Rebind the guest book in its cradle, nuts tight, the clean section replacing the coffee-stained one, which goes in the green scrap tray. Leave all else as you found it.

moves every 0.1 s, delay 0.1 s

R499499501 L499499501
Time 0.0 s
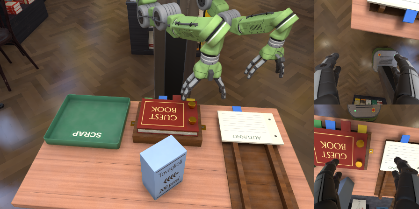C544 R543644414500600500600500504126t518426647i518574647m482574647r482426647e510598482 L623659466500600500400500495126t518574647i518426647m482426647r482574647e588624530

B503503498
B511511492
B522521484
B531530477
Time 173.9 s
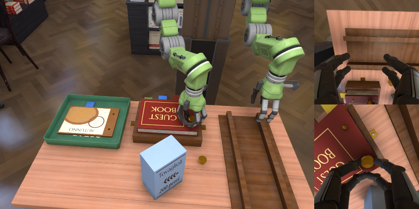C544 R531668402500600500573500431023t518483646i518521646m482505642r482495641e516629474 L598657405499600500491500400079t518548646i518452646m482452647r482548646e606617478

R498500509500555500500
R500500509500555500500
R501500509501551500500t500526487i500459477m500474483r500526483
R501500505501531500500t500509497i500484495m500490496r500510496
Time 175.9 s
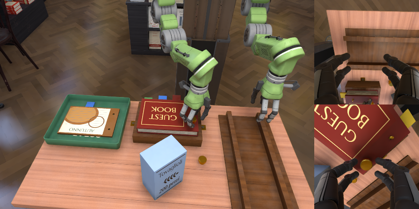C544 R536667403500600501569500572041t518472647i518529647m482528647r482472646e517621476 L598657405499600500491500400079t518548646i518452646m482452647r482548646e606617478

R503501505500445500500
R504501506500445500500
R503501507499444500500
R501502508499444500500
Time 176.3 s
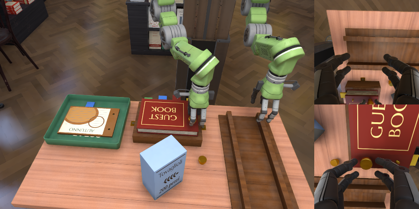C544 R537667405500600500491500600041t518472647i518529647m482528647r482472646e517618478 L598657405499600500491500400079t518548646i518452646m482452647r482548646e606617478

R500502509500448500500t500503500i500496500m500497500r500503500
R500501506500468500500t500508500i500491500m500492500r500508500
R500500502500489500500t500512500i500487500m500488500r500512500
Rt500512500i500488500m500488500r500512500
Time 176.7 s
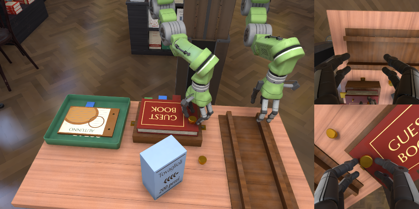C544 R537668408500600500429500570035t518475647i518525647m482526647r482474646e517616481 L598657405499600500491500400079t518548646i518452646m482452647r482548646e606617478

Rt500503499i500494498m500496499r500504499
Rt500515493i500475488m500480490r500519490
Rt500527484i500458474m500466478r500534478
Rt500534480i500452467m500461472r500538473
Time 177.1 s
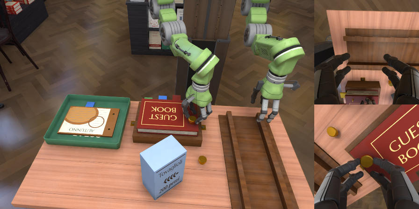C544 R537668408500600500428500569025t518480647i518521647m482514645r482486645e517616481 L599657405499600500491500400079t518548646i518452646m482452647r482548646e606617478

Rm500472480r500528481
Rt501535480i500451467m500470479r500530480
hold
R500499502
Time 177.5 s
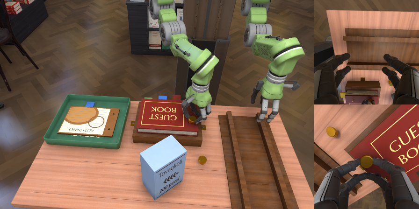C544 R537669408500600500428500569023t518481646i518520646m482505640r482495640e517616481 L598657405499600500491500400079t518548646i518452646m482452647r482548646e606617478

R500499501499504500500
R502499498500524500500
R503500495500545500500
R503500494500554500500
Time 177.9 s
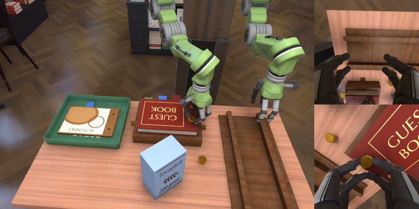C544 R538669407500600500447500585023t519481646i518520646m482505640r482495640e517617480 L598657405499600500491500400079t518548646i518452646m482452647r482548646e606617478

R501500493500555500500
R499500493500556500500
R498499493500556500500
R496499494500556500500
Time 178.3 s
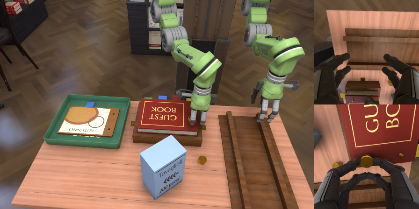C544 R539669403500600500528500596023t519481646i518520646m482505640r482495640e518621476 L599657405499600500491500400079t518548646i518452646m482452647r482548646e606617478

R494499495500556500500
R493500497500556500500
R492499498500556500500
R492499500500556500500
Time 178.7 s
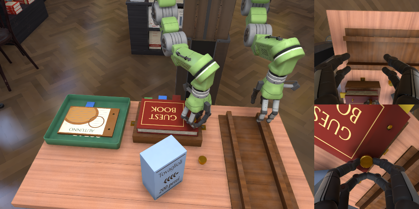C544 R536669400500600500591500542023t519481646i518520646m482505640r482495640e518624473 L599657405499600500491500400079t518548646i518452646m482452647r482548646e606617478

R492500502500556500500
R492500503500556500500
R492499505500556500500
R494499507500556500500
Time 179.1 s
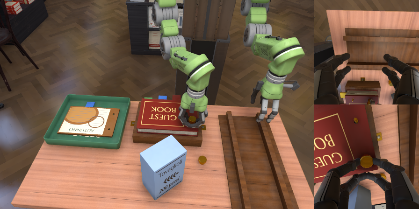C544 R532669400500600500591500459023t519481646i518520646m482505640r482495640e517628473 L598657405499600500491500400079t518548646i518452646m482452647r482548646e606617478

R495500508500555500500
R496500509501555500500
R497499510501556499500
R499499510500556500500
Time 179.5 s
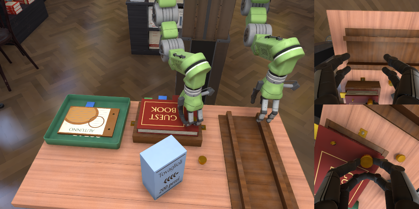C544 R530669403500600500530500405023t519481646i518520646m482505640r482495640e516632474 L598657405499600500491500400079t518548646i518452646m482452647r482548646e606617478

R501499509500552500500
R501499506500532500500
R500499503500511500500
hold
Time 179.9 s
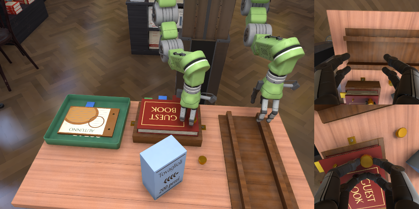C544 R530669406500600500470500405023t519481646i518520646m482505640r482495640e516634476 L598657405499600500491500400079t518548646i518452646m482452647r482548646e606617478

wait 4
Ri501451467r500530479
Ri501451467
Ri501451467
Ri501451467
Ri501451467
Rt500519492i501471487m500483491r500517491
Rt499500500i500499500m500499500r500501500
Rt500499500i500501500m500501500r500499500
Rt500499500i500501500r500499500
Rt500499499i500501499m500501499r500499499
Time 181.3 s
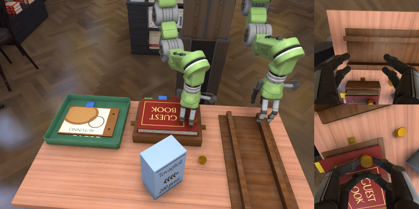C544 R530669406500600500470500405027t518479646i518522647m482507642r482494641e516634476 L598657405499600500491500400079t518548646i518452646m482452647r482548646e606617478

Rt500498500i500502500m500502500r500498500
Rt500492500i500507500m500513503r500487503
Rt500492501m500516504r500483504
Rt500495500i500504500m500516504r500484504
Rt500500501m500511503r500489503
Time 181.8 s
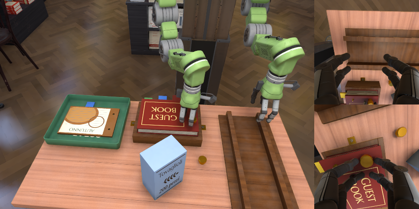C544 R530669406500600500470500405039t519472646i518527647m482516643r482484643e516634476 L598657405499600500491500400079t518548646i518452646m482452647r482548646e606617478

R501498500500487500500t500501500r500494502
R503496496500465500500r500496501
R505495495500450500500m500502501
R507495497500445500500
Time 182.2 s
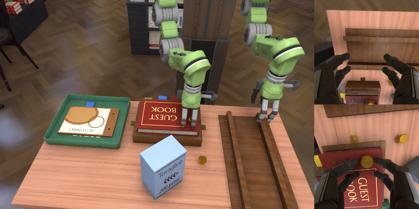C544 R531668405500600500495500400040t519472646i518528647m482527646r482473646e516633476 L598657405499600500491500400079t518548646i518452646m482452647r482548646e606617478

R506497498500444500500m500501500
R504498499500444500500
R503499499499444500500
R502500500499444500500
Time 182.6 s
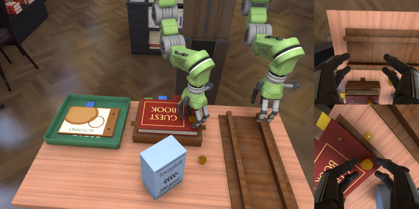C544 R533667403500600500571500430040t519472646i518528647m482528647r482472646e517628475 L599657405499600500491500400079t518548646i518452646m482452647r482548646e606617478

R502499500500445500500
R503499501500445500500
R503500501500444500500
R503499502500444500500
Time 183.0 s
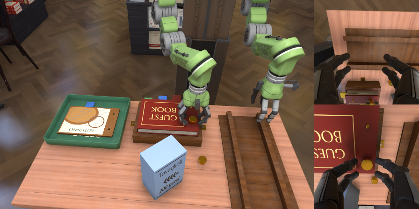C544 R534667403500600500600500507040t519472646i518528647m482528647r482472646e517625475 L598657405499600500491500400079t518548646i518452646m482452647r482548646e606617478

R503499503500445500500
R502499503499445500500
R502500504499444500500
R503500504500444500500
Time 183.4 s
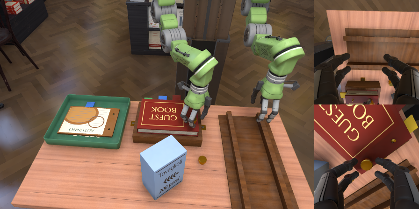C544 R536667403500600500561500579040t519472646i518528647m482528647r482472646e517621476 L598657405499600500491500400079t518548646i518452646m482452647r482548646e606617478

R503501505500444500500
R503501506499445500500
R503502508500445500500
R501502509500444500500
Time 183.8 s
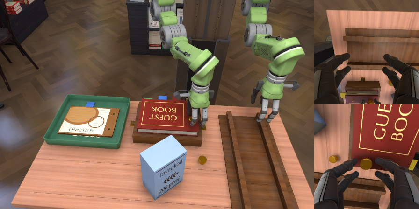C544 R537667405500600500480500598040t519472646i518528647m482528647r482472646e517618479 L598657405499600500491500400079t518548646i518452646m482452647r482548646e606617478

R500502508500457500500t500505500i500494500m500495500r500505500e498490508 Le500501499
R499501505500480500500t500511500i500489500m500489500r500511500
R499500502500495500500t500511500i500488500m500488500r500512500
Rt500508500i500489500m500489500r500511500
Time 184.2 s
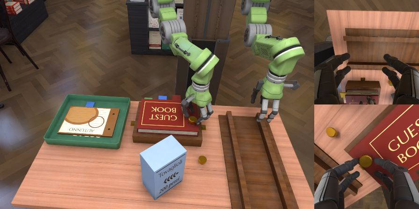C544 R537668408500600500428500570032t519476646i518524647m482524647r482476646e517615482 L598657405499600500491500400079t518548646i518452646m482452647r482548646e606618478

Rt500509496i500488495m500489495r500511495
R499500501t500522489i500469483m500474485r500526485
Rt500533480i500455468m500462472r500538472
Rt500534481i500455469m500469478r500531478
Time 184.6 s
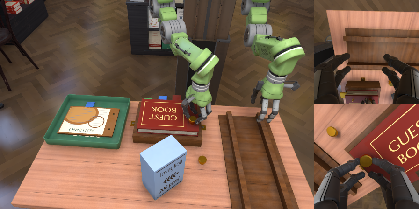C544 R537668408500600500428500569024t519479646i518519647m482508642r482492642e517615481 L599657405499600500491500400079t518548646i518452646m482452647r482548646e606618478

Rt500536480i500453468m500470479r500530480
Rm500470480
R500499501
hold
R501500500499513500500
R503500497499535500500
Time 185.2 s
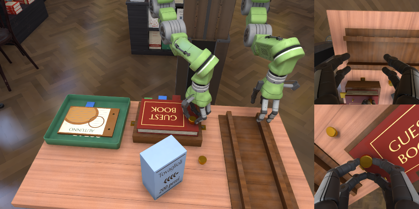C544 R537669408500600500430500571023t519480646i518519646m482505640r482495640e517615481 L598657405499600500491500400079t518548646i518452646m482452647r482548646e606618478

R503500494500550500500
R502500493500555500500
R500500493500556500500
R498500493500556499500
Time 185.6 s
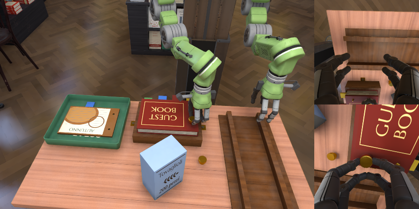C544 R539669405500600500497500600023t519480646i518519646m482505640r482495640e518618479 L599657405499600500491500400079t518548646i518452646m482452647r482548646e606618478

R496500493500556499500
R495500494500556500500
R493500495500556500500
R492500497500556500500
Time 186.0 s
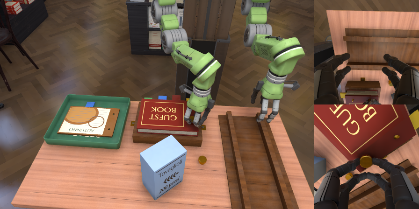C544 R537669401500600500573500568023t519480646i518519646m482505640r482495640e518622475 L599657405499600500491500400079t518548646i518452646m482452647r482548646e606618478

R491500498500556500500
R491500500500556500500
R491500502500556500500
R491500504500555500500
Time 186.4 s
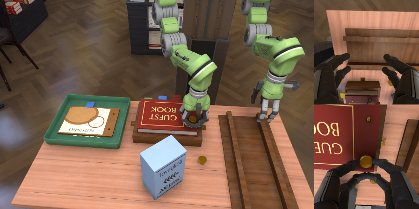C544 R534669400500600500599500490023t519480646i518519646m482505640r482495640e518625473 L599657405499600500491500400079t518548646i518452646m482452647r482548646e606618478

R492500506500555500500
R493500507500556500500
R494500509500556499500
R495500510500555499500
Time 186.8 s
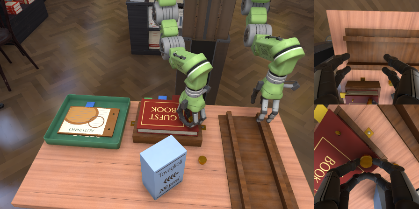C544 R531669402500600500558500419023t518480646i518519646m482505640r482495640e516629474 L598657405499600500491500400079t518548646i518452646m482452647r482548646e606618478

R498500510500555500500
R500500510501556500500
R500500509501543500500
R500500505500520500500
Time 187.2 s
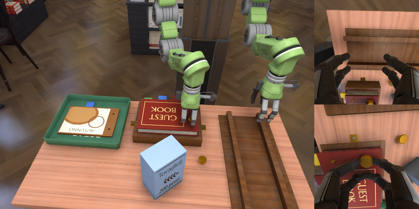C544 R530669405500600500480500402023t519481646i518519646m482505640r482495640e516634476 L598657405499600500491500400079t518548646i518452646m482452647r482548646e606618478

hold
R500500502500500500500
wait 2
Rt500519493i500472488m500483491r500517491
Rt500501500i500499500m500499500r500501500
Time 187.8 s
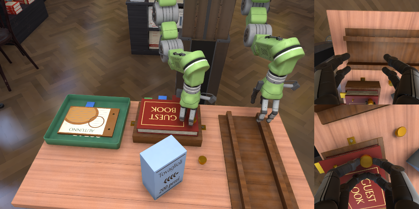C544 R530669406500600500469500405023t519480646i518520646m482505641r482495641e516634476 L598657405499600500491500400079t518548646i518452646m482452647r482548646e606618478

Rt500499500i500501500m500501500r500499500
Rt500498500i500501500r500499500
R500500501i500500499m500501499r500499499
Rt500497500i500501500m500502500r500498500
Rt500493500i500506500m500514503r500487503
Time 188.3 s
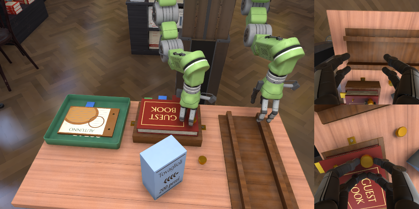C544 R530669406500600500470500405029t519478646i518523646m482507641r482493641e516634476 L598657405499600500491500400079t518548646i518452646m482452647r482548646e606618478

Ri500507500m500516504r500484504
Ri500505500m500516504r500484504
Rt500499501i500502500m500510503r500489503
R501498499500487500500m500506502
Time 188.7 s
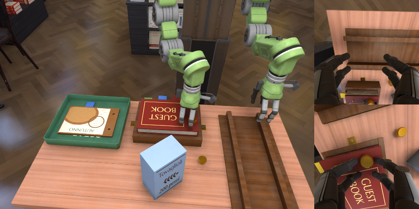C544 R530669406500600500470500405041t519472646i518529647m482523645r482477645e516634476 L598657405499600500491500400079t518548646i518452646m482452647r482548646e606618478

R503496496500465500500r500496501
R505495495500450500500m500502500
R507496497500445500500
R506497498500444500500m500501500
